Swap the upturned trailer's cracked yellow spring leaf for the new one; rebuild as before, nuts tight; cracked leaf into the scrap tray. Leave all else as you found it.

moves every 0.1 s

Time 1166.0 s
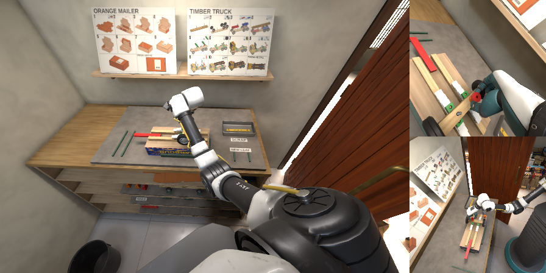C546 R478627399499600500472500596009t514529624i515563625m507545563r490541557l478541551e513614310 E467546

R500498498500561499500r499501499
R500498498500561499500t503514496r500502499
R500498498500561499500
R500498497500560498500t502509498i501491498r500501500
R500498497500553498500t500502500i500498500r500499500
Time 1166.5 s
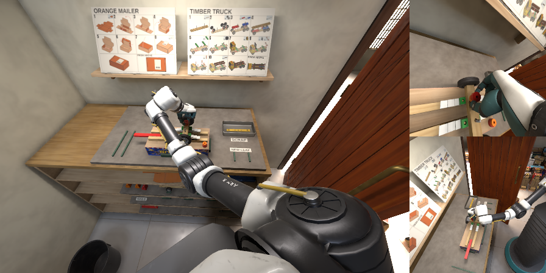C546 R478628399499600500560500580010t515529624i515564625m507545563r490543556l478542551e497605309 E467546

R500498497499546499500t500498500i500501500
R500498497499531500500t500496500i500503500
R500498498500501500500
R500498498500474499500t500498500
R500498498500457499500m500500501r500500501l500500501
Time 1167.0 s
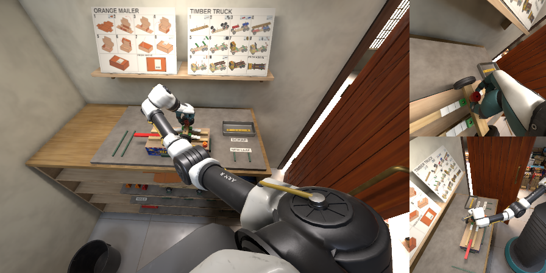C546 R478628398500600500575500566015t515526624i515567626m507545563r490542556l478542551e494598312 E467546

R500497498500448500500t500499500i500501500m500499505r500500503l500500503
R500498499500442500500m500500506r500499503l500499503
R500498499500440500500m500499505
R500498499501439500500m500500502r500500502l500500502
R499498499501439500500m499500502r500500504l500500502
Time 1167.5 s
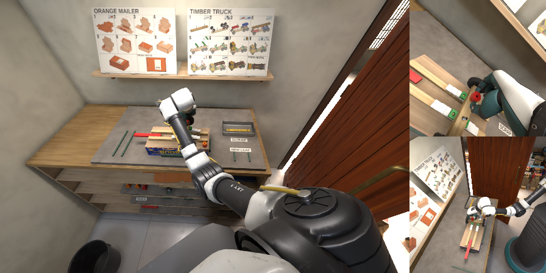C546 R478627399500600500486500599016t514525624i515568626m507543570r490541560l478541555e506613307 E467546

R499498499500438500500i500501500m499500502
R499498499500438500500m500500502r500500503l500500502
R499498498500438501500m500500502r500500502
R499498498499439501500m500500502r500500502
R500497498499443501500t501504501i500494500m500500503r500499502l501498502
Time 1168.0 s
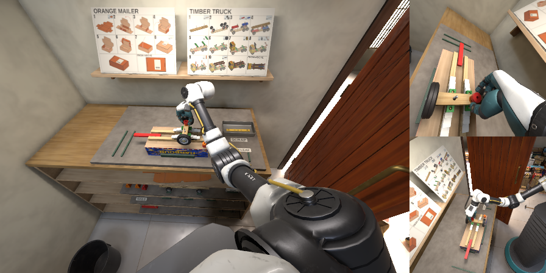C546 R477628398501600500407501538016t514525624i515570626m506543573r490541565l478541557e522608319 E467546

R500497498499450501500m500500502l501498502
R500498498500457501500t501505500i500494500
R499497498500472500500t500504499i500497499
R499497498500501500500t500509497i501492497m500500498r500500498l500500498
R499498498500526500500t500515495i502487495m500500497r500500497l501500497
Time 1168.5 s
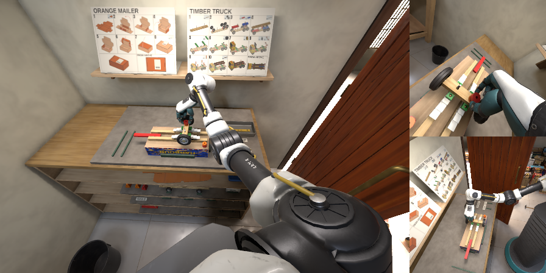C546 R477628398500600500400500499010t516527624i516562625m506543573r490540565l479539558e520595327 E467546

R500498498500542500500t500516495i502488496m500500497
R500497498500552500500t502517495i502488496m500500497r500500497l501501497
R500497498500559500500i502487496m500500497r500500497
R500497499501561500500t504515496m500500497r500500497l500500498
R500497499501561500500m500500497r500500497l500500498
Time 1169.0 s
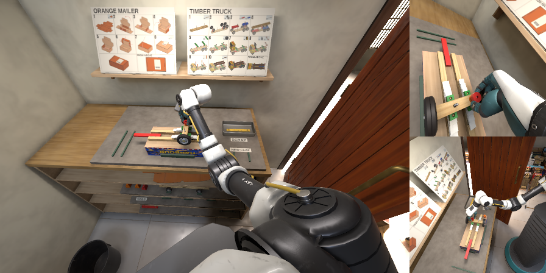C546 R477628398500600500438500579009t514529624i516563625m507544568r490540560l479540554e519612314 E467546

R500497499500561499500
R500497498500562499500m500500497r500501497l500501498
R500498498500562499500
R500498498500562499500m500500497
R500498498500561499500m500501498r499501499l500501499
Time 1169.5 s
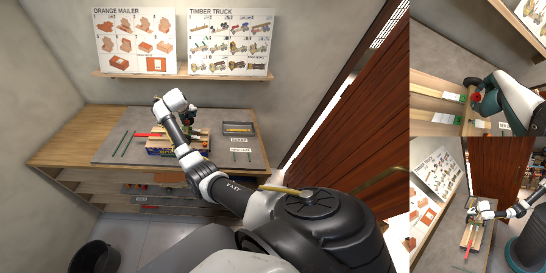C546 R478628399498600500538501593009t515530624i516563625m507544564r491541557l479541552e502610307 E467546

R500497497500558498500t502508498i501492498m500500499r500501500
R500497497499551498500t500501500i500499500m500500501r500500501l500500501
R500497497499546499500t500498500i500502500r500499500l500499501
R500497497500526499500t500496500i500503500
R500497497500495500500m500500501
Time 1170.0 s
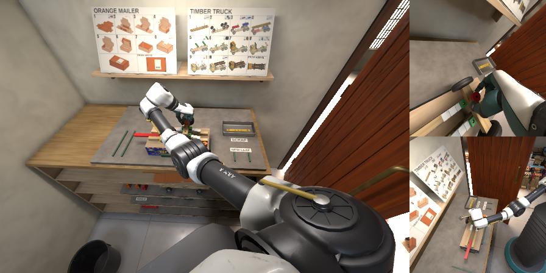C546 R478627398500600500587500549014t515526624i516567625m507544565r490541557l478540552e492593315 E467546

R500499498500469500500
R501499498500455500500
R501498499500446500500
R500498499500441500500
R499498499501439500500
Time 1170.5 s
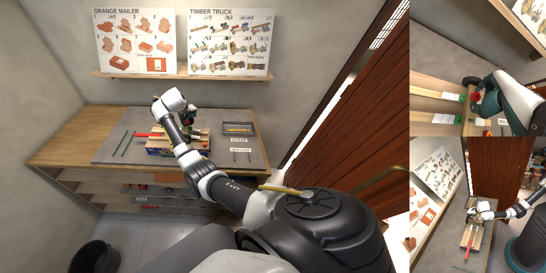C546 R478628399500600499522501598015t515525624i516567625m507544565r490541557l478540552e501609308 E467546

R499498499501439500500m500499502r500500502l501500502
R499498499501439500500i499501500m500499505r500500504
R499498499500439500500t500499500m500500506r500499504l501499505
R499498498500439500500m500501505r500500505l500499504
R499497498500440500500m500500502r500500504l500499504
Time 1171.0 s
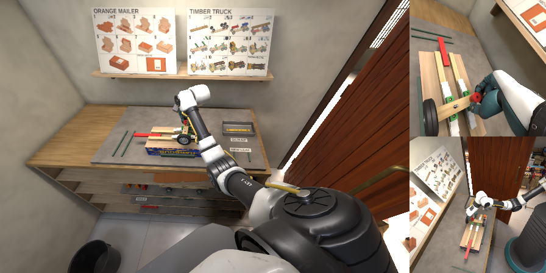C546 R477628399501600500434500576016t515525624i515568625m507543571r490540562l479539557e518613314 E467546

R499498498500440500500t501501500i500499500m500500503r500500504l500500503
R500498498499444501500t500504500i500495500
R500497498499451501500
R500497498499458501500t500499500i500497500
R499497497500469500500t500504499i500497499m500500499l500500499
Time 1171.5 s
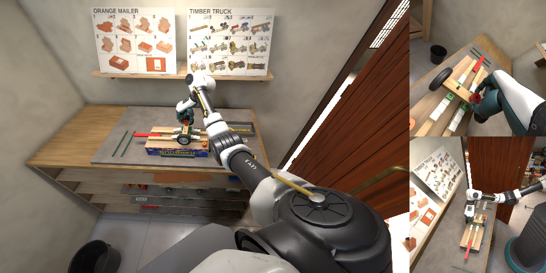C546 R477628398500600500400500497013t515526624i515564625m507543574r490540566l479539560e520596327 E467546

R500497497500483500500t500510498i501492497m500500497r500500497l500500497
R500498497t501515496i502487495l501500497
Rt501515496m500500497r500500497
Rt501516496i502487496m500500497r500500497l501501498
R500498498500502500500t501515496m500500497l501500498
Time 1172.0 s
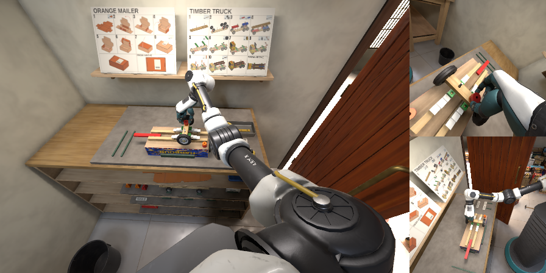C546 R477628398500600500402500482010t515528624i515562624m507543570r490540562l479540556e519591329 E467546

R499498498500512500500m500500497r500500497l500500498
R499498498500522500500t501510498i502492498m500500497r500500497l500500498
R500498498500529500500t501506499i501496499m500500497l500500498
R500498498500530500500t502507499m500500497r499501498l500501498
R500498499500531500500i500495499m500501498
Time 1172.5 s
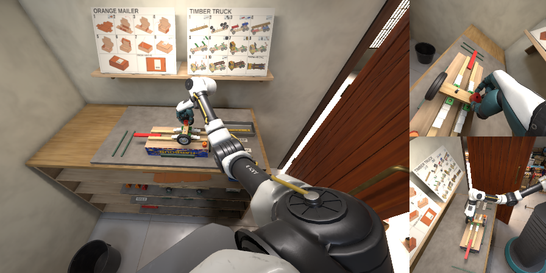C546 R477628398500600500402500522010t514528624i516563625m507544565r490540558l479540552e522602324 E467546

R499498499500530500500t503506499i500495499r500502499l500501499
R500498499501530500500
R500498499501531500500
R500498499500531500500r499501500
R500498498500530500500t503507498i501493498
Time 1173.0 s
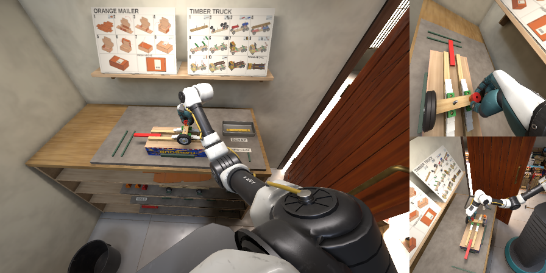C546 R478627398500600500426500568011t514528624i516563625m507544564r490542557l479541552e521611316 E467546

R500498498500530500500
R500498498500530499500
R500498499500530499500t502507499i500492498
R500498498500531499500
R500498498500531500500t502509498i501490497r500501499
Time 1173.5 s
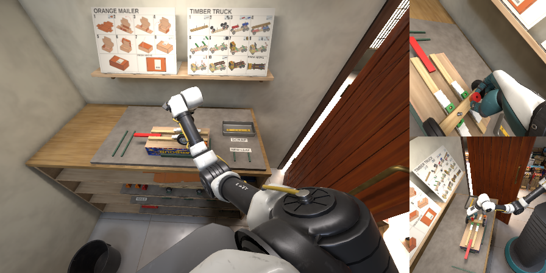C546 R478627398500600500465500594010t515529624i515564625m507544564r490542557l478541552e512614309 E467546

R500498498500529500500t502506498i501493498
R500498498500522499500t502507498i501491497
R500498498500515499500t503509498i502489497m500501499
R501498498500511499500t503510498i502487497l500501499
R501498498500510500500t503512497i502486496r500500499
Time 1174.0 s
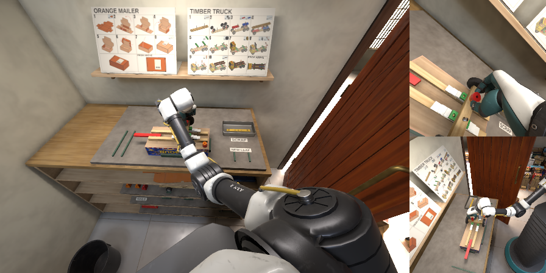C546 R478627398500600500499500600010t515530624i516564625m507545563r490543557l478541551e506613307 E467546

R500498498500510500500t503513496i502485495
R500498498500511500500t502514496i502484495
R500498498500518500500
R501498498500524500500t503514496i502485495
R500498498500522499500
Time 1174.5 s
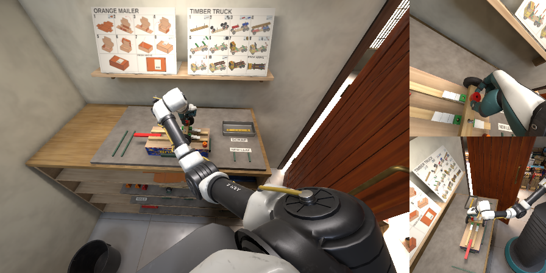C546 R478627398499600500525500597009t515530624i516564625m507545563r490543556l478542551e502611307 E467546

R501498498500515499500
R501498497500511500500
R501498497500510500500
R500498498500510500500
R500498498500512500500
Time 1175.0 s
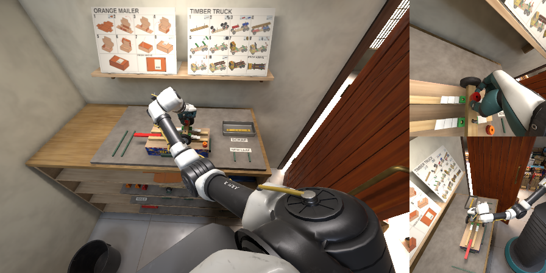C546 R478627398500600501546500589009t515530624i516563625m507545563r490543556l478542551e499608307 E467546

R501498498500518500500
R501498497499524500500
R501498497499522500500
R500498497500516499500
R500499497500511499500
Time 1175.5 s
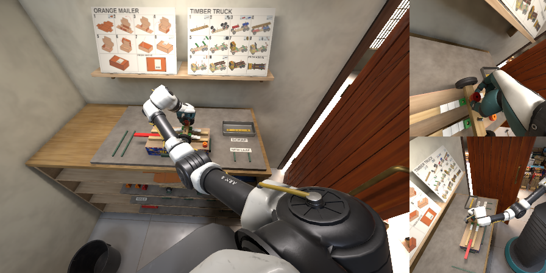C546 R478627398500600501572499569009t514530624i516563625m507545563r490543556l478542551e495601310 E467546

R500499497500510500500
R501499497499510501500
R501499497499511500500
R501499497499511500500
R500499497500510500500
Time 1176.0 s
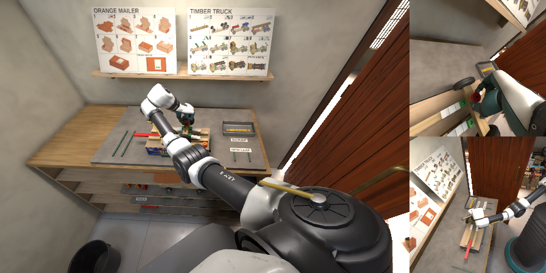C546 R478627398500600501583499555009t514530624i516563625m507545563r490543556l478542551e493597313 E467546

R500499497500510500500
R500499497499510500500
R500499497499510500500t506514496
R500499497499510501500
hold
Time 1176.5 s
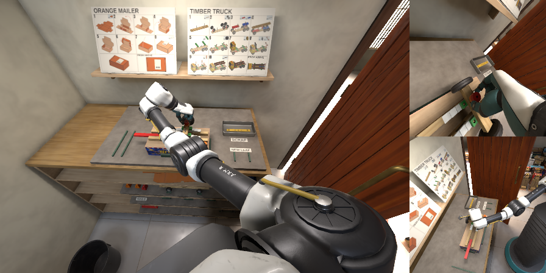C546 R478627398500600501591500541009t514530624i516563625m507545563r490543556l478542551e491591316 E467546

R500499497499503500500
R500498498500499500500
hold
hold
Rt507515496i501486496
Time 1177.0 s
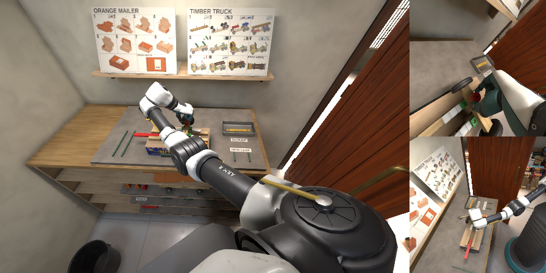C546 R478627398500600501591500542010t514530624i516563625m507545563r490543556l478542551e491590316 E467546

R500498497500500500500
Rt504508498i501492498
Rt500501500i501499500
Rt500498500i501502500
Rt500496500i500503500
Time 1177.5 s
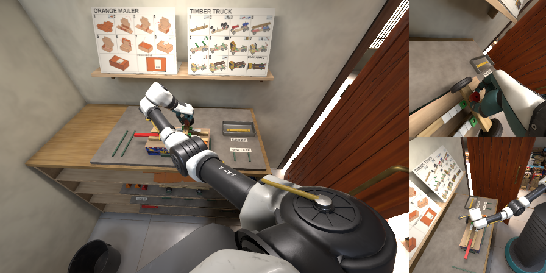C546 R478627398500600501591499542013t514528624i516566626m507545563r490543556l478542551e491591316 E467546

Rt500496500i500503500
R499498499
Rm500500501r500500501l500500501
R500498499i499501500m500499505r500498504l500498504
Rt501499500i499502500m499500506r500499503l500499503
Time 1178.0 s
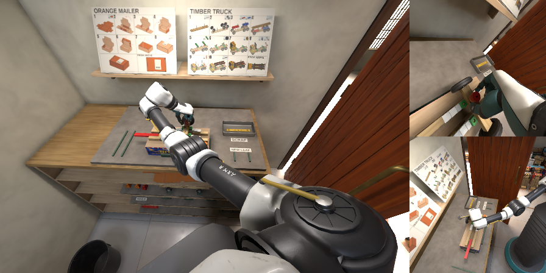C546 R478627399500600501591500542017t514524624i516568626m507545565r490542558l478541552e491590316 E467546

Rm499500506r500498506l500499504
Rm500499505l500500503
Rm500499504r500500504l500500503
R500495498m500499503r500500502l501500502
R500488498r500500502
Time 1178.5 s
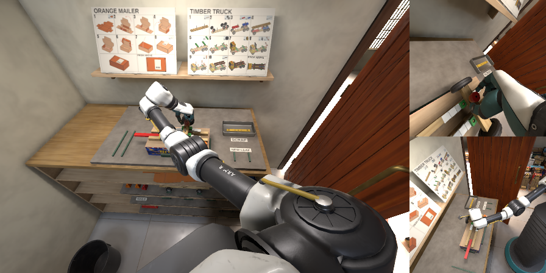C546 R478627398500600501591500542018t515524624i515570626m506543573r490541564l478540557e491590316 E467546

R500480498500497500500t500499500m500500501l501500501
R502474496500491500500r500500501
R505476493500483500500r500500501l500499501
R508485490500474500500
R511494488500466500500
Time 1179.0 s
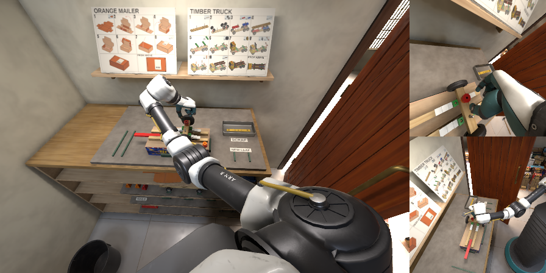C546 R481618396499600501576500565019t515523624i515570626m506543574r490540566l478539559e493597313 E467546

R513498486500459499500l501499501
R514498485500455499500
R514498485500454500500
R514498486500454500500
R514498486501454500500
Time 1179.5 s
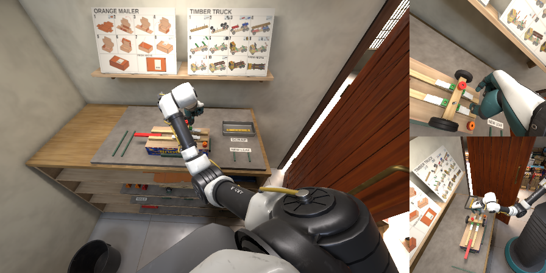C546 R487618390500600500510500599019t515523624i515570626m506543574r490540566l479539560e506615305 E467546

R514497485501455500500
R514498485500454500500
R514498485500454500500
R514498485500454500500
R513498485499454500500
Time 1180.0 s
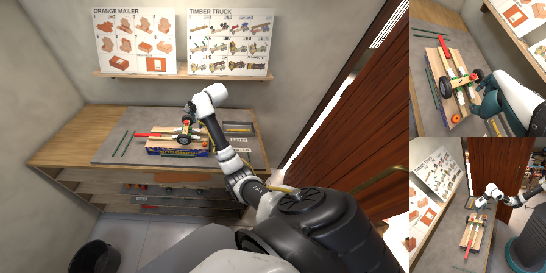C546 R494618383500600501437499578019t515523624i515570626m506543574r490540566l479539560e533620309 E467546

R513498485499454500500
R513498486499456500500
R513499486499457500500
R512506488499462501500
R509520491499470501500
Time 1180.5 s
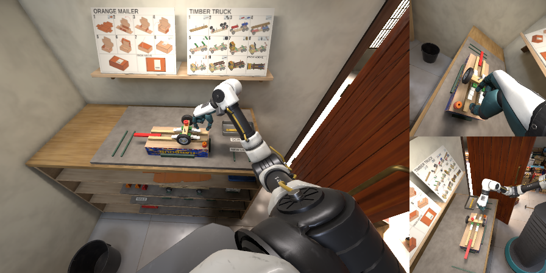C546 R500620377500600501401500517019t515523624i515570626m506543574r490540566l479539560e557611315 E467546

R506532494499481501500
R502539496499491500500
R500537498500497500500
R500529499
R500517499
